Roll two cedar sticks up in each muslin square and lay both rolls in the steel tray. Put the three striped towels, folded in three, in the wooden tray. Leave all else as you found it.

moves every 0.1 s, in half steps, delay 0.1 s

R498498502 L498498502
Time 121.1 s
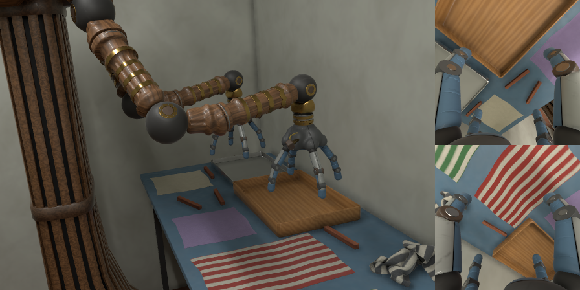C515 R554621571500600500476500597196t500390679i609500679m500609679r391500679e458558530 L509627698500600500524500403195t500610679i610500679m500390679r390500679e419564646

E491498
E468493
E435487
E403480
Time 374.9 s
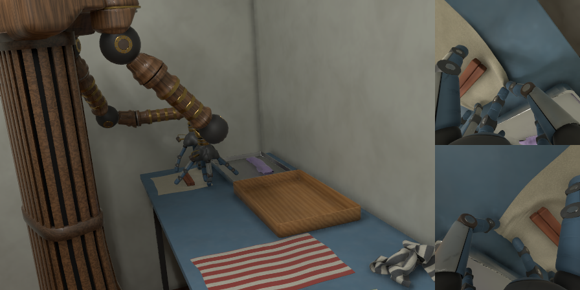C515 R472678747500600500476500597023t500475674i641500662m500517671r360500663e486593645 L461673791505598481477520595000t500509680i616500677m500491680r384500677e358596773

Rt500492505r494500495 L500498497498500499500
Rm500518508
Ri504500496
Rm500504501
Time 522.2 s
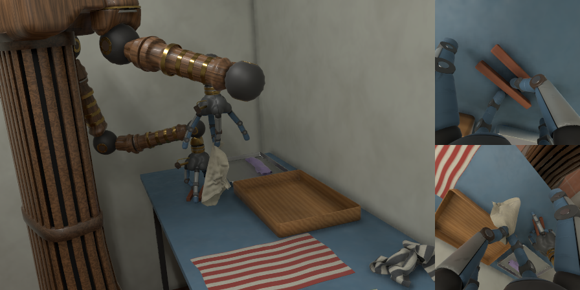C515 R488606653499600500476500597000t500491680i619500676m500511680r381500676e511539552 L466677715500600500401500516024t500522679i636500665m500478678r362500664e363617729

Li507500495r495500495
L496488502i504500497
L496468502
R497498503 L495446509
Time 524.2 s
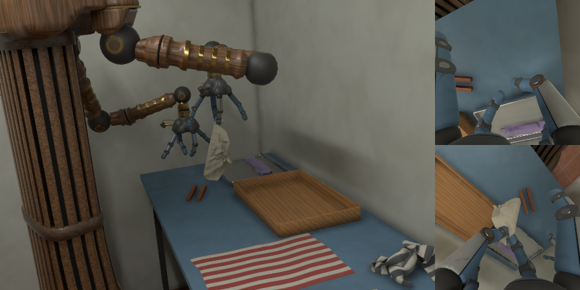C515 R491597708499600499476500597000t500491680i618500676m500510680r383500676e528536614 L449648778500600500439500579026t500522679i644500659m500477679r354500658e346597773

R498494586t500515491m500480488r501500501e495492580 L481496572497522497500
R497496587t500516490m500478486e489494584 L482496567494518498500
R496498584e486494581 L481498565494516498500
R496500584r501500500e483494579 L481498565495518496500
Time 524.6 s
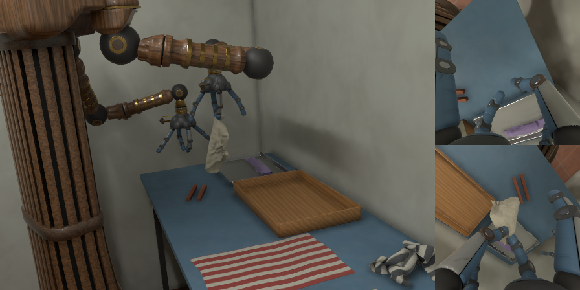C515 R490596728499600499476501597000t500491680i616500677m500510680r383500677e526534633 L445648794501600496454504589026t500522679i644500659m500477679r354500658e342591780

R496498584e479492581 L481496565495518496500
R495498573e480492566 L485496554495514496500
R496498553 L489498540497512497500
R500498528 L492498522
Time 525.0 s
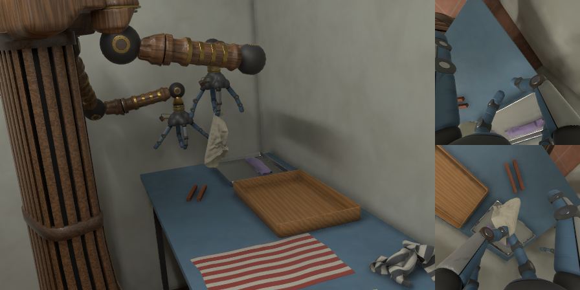C515 R489596748499600499476501597000t500491680i616500677m500510680r384500677e521532648 L441648808502600491467509594026t500522679i644500659m500477679r354500658e340586784

R502498507t500514492m500481489 L498496506500502500500
R501498496t500513493i499500500m500483490
Rt500509495m500488494
Ri501500500r499500500
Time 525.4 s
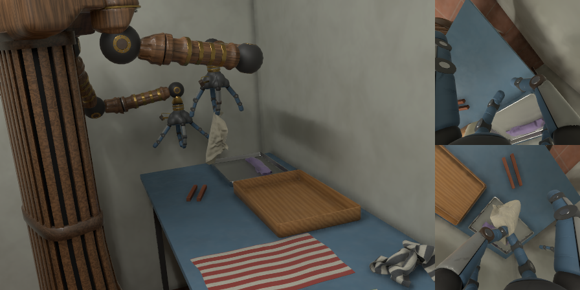C515 R490596749499600500476500597000t500491680i615500677m500510680r384500677e521532649 L441647809502600491468509594026t500522679i644500659m500477679r354500658e340586785

Ri502500499r498500499
Ri502500499
R502500494i502500499r498500499 L501498496
hold
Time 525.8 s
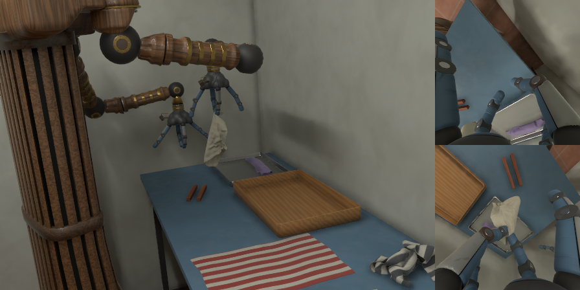C515 R490596749500600500476500597000t500490681i617500676m500510680r383500676e521532649 L441648809502600491468509594026t500522679i644500659m500477679r354500658e340586785

hold
hold
R500498497
hold
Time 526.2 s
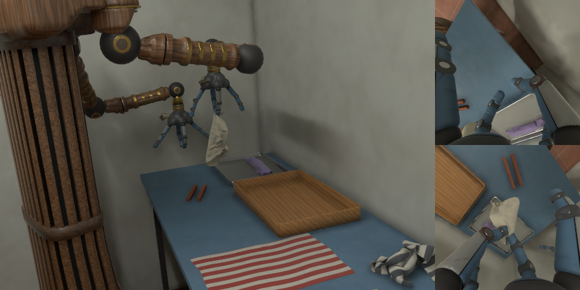C515 R490596749500600500476500597000t500490681i618500676m500510680r382500676e521532649 L441648809502600491468509594026t500522679i644500659m500477679r354500658e340586785

hold
hold
R498500506
R495500519
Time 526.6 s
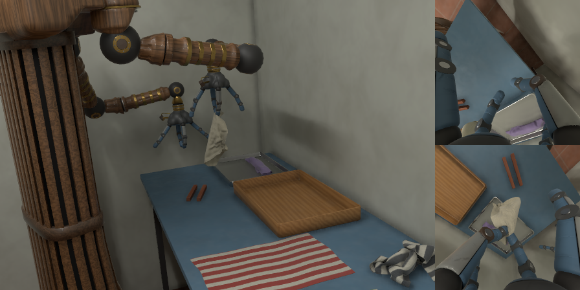C515 R490596749500600500476500597000t500490681i618500676m500510680r382500676e521532649 L441648809502600491468509594026t500522679i644500659m500477679r354500658e340586785

R492502532
R490504541
R489506542
R489506542
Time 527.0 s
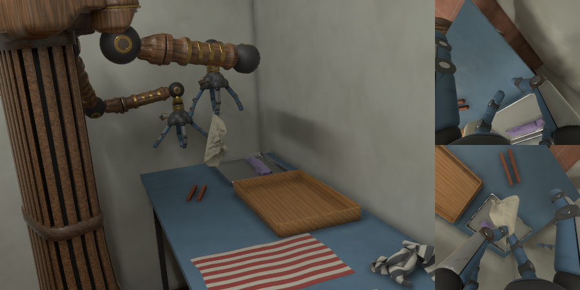C515 R488597757499600500476500597000t500490681i618500676m500510680r382500676e517532658 L441648809502600491468509594026t500522679i644500659m500477679r354500658e340586785

R492506542e478494544
R490506541
R489510540t500511494m500487492r501500500
R488520534t500512493i499500501m500485491r502500501
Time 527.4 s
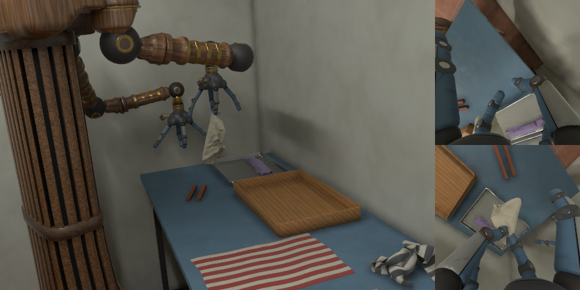C515 R486599768499600500476500597000t500490681i618500676m500510680r382500676e512532667 L441648809502600491468509594026t500522679i644500659m500477679r354500658e340586785

R487530523t500510495m500489494
R486538512t500511494i498500501m500487492
R486542502t500510495m500489494
R484542495e491520505
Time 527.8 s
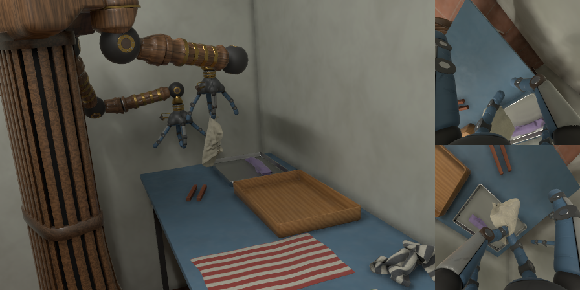C515 R483608773499600500476500597000t500491680i616500677m500510680r383500677e508536671 L441648809502600491468509594026t500522679i644500659m500477679r354500658e340586785

R479540491i501500499r499500499e492518504
R472538490i502500499e491520505
R468536489r498500499
R468530489
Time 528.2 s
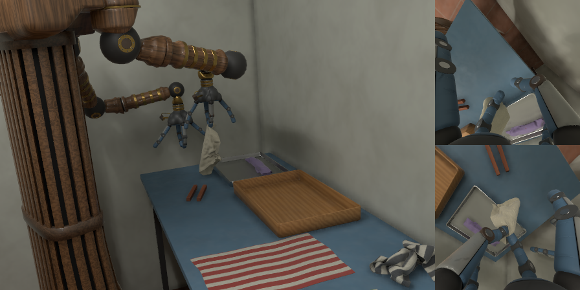C515 R478617772500600500476500597000t500491681i617500676m500510680r383500676e507540671 L441648809502600491468509594026t500522679i644500659m500477679r354500658e340586785

R466528488
R462528487
R462526487
R463526488
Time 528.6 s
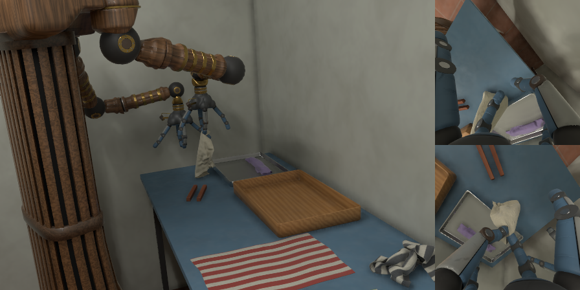C515 R470623770500600500476500597000t500491681i618500676m500510680r381500675e505545671 L441648809502600491468509594026t500522679i644500659m500477679r354500658e340586785

R462526487
R462526487
R462526487e488514508
R462526487
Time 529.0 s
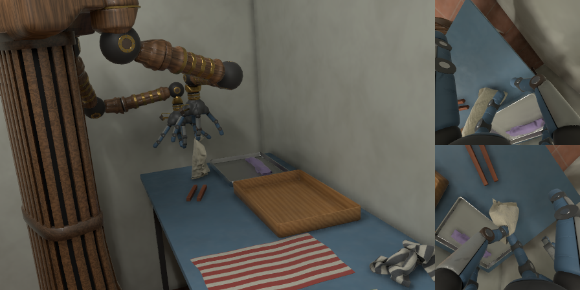C515 R462630768500600500476500597000t500491681i618500676m500510680r381500675e503549672 L441648809502600491468509594026t500522679i644500659m500477679r354500658e340586785

R463524488
R462526487
R462526487
R462526487
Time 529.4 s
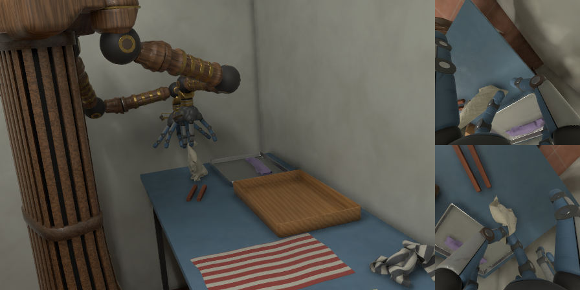C515 R453636766500600500476500597000t500491681i618500676m500510680r381500675e500554673 L441648809502600491468509594026t500522679i644500659m500477679r354500658e340586785

R462524487
R462524487e484512510
R460526489
R462524487
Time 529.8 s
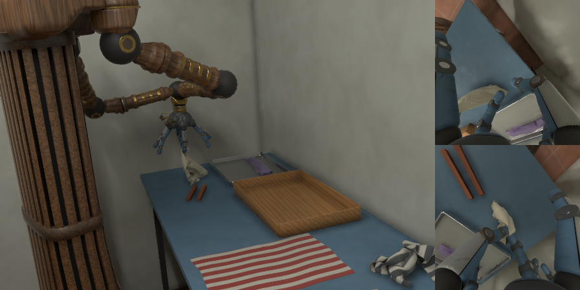C515 R445642764500600500476500597000t500491681i618500676m500510680r381500675e497557674 L441648809502600491468509594026t500522679i644500659m500477679r354500658e340586785

R462524487
R460524486
R459524487
R460522489
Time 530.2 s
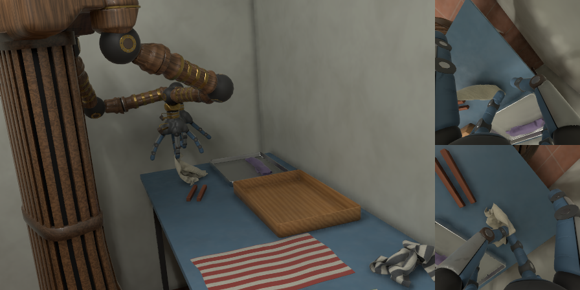C515 R436648761500600500476500597000t500491681i618500676m500510680r381500675e493561675 L441648809502600491468509594026t500522679i644500659m500477679r354500658e340586785

R459522487e481512511
R457522486e481510511
R460520486e480514509
R460520486e480516509
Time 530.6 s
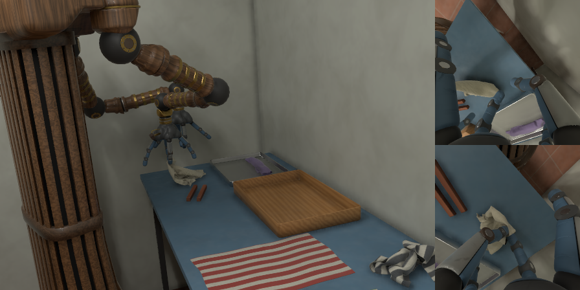C515 R427653759500600500476500597000t500491681i618500676m500510680r381500675e488564677 L441648809502600491468509594026t500522679i644500659m500477679r354500658e340586785

R459520487
R462520487
R468516489
R476512491
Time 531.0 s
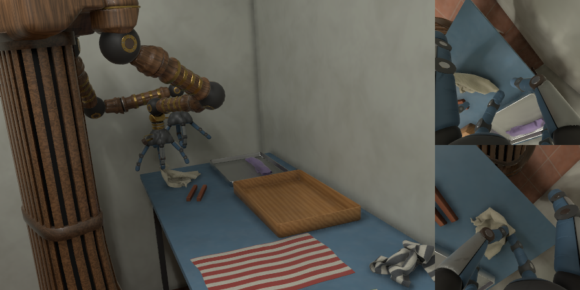C515 R418658757500600500476500597000t500491681i618500676m500510680r381500675e484568679 L441648809502600491468509594026t500522679i644500659m500477679r354500658e340586785

R489506494
hold
R500498497
hold
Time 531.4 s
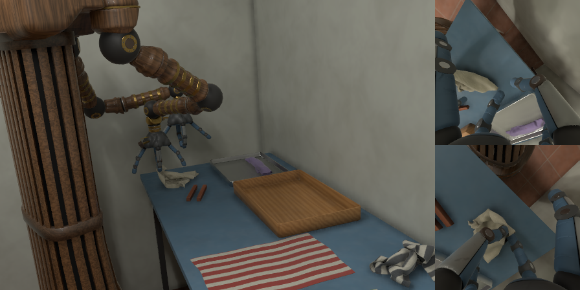C515 R416660756500600500476500597000t500491681i618500676m500510680r381500675e483569679 L442648809502600491468509594026t500522679i644500659m500477679r354500658e340586785

R500498497500502500500 Lt500503500m500498500
R498498496501508498500 L503500493503504500500t500504500m500496500
R497500495503514497500 L510500488503508500500t500504500
R495504493502522494500 L515502481503512500500
R495504493502530494500t500511494m500486492r501500501e488508503 L519504477504514501500
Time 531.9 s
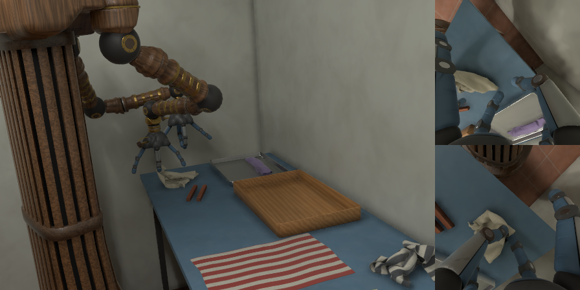C515 R415660756501600501484499599000t500491681i618500676m500510680r381500675e482570679 L443648808502600492472508596033t500526679i644500659m500474679r354500658e341586785

R493504492503532493500t500512493i499500501m500484491r502500501e488508503 L521504473504516501500
R493506492503532493500t500513493i498500501m500483490e486512502 L520504475503516500500
R492506491503532493500t500514492m500481489r502500501 L518506474504516498500
R492504494503530493500t500515491m500479487 L518508471504518498500
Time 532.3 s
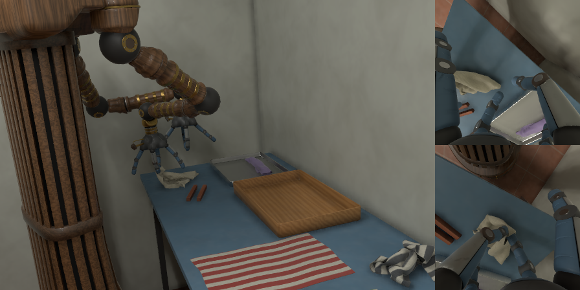C515 R414661755507600502509497600000t500491681i617500677m500510680r383500676e479573679 L448650803501600495484505599034t500527679i644500659m500473679r354500658e345585785

R492504491505526494500t500516490i499500500m500478486 L519512464504518498500
R492504491505522494500 L519518457505518497500
R492504491505520494500r501500500 L517520450507520495500
R492504491505520494500 L516522448507520495500
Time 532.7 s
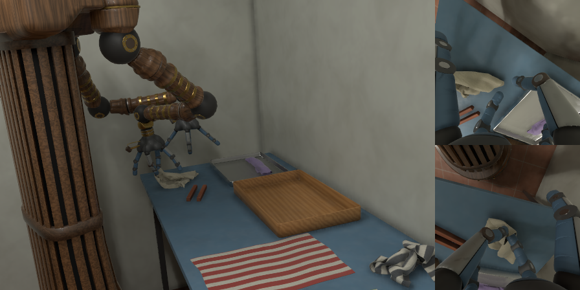C515 R413663754513599503528493596000t500491680i615500677m500510680r384500677e476577678 L452653795502600498499502600034t500527679i644500659m500473679r354500658e346587784

R493504492504518495500e488508503 L512526453504518495500
R494504495504516495500e492504504 L511530455504516495500
R497504497503512497500 L507534457503514497500
R498502496 L506534461503510497500
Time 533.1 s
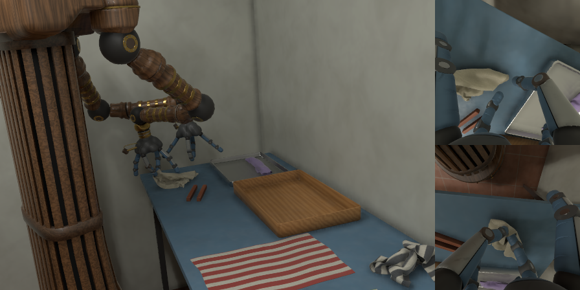C515 R411664753517599504541489591000t500491680i615500677m500510680r385500677e474578678 L455660785506600501512498599034t500527679i644500659m500473679r354500658e347591781

R501500496502502501500t500514492m500481489 L504528470501506498500
R501500496502504501500t500510494i499500501m500487492 L500522477501504498500
R500500497t500509495i501500500m500488494r499500500 L500510487
Ri502500499r498500499 L499500494
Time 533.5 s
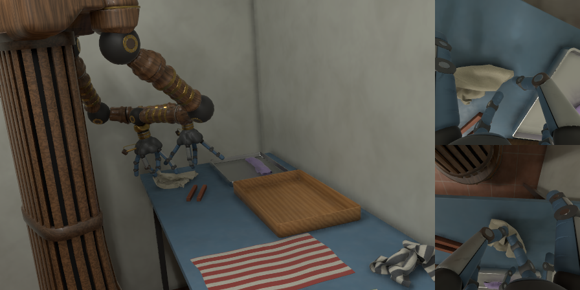C515 R412664753516599504543489589000t500491680i615500677m500510680r385500677e474579678 L456666779507600502517497598034t500527679i644500659m500473679r354500658e346593778

Rr498500499
Ri502500499r498500499
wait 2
Ri501500500 L500498497500502500500
Rr499500500
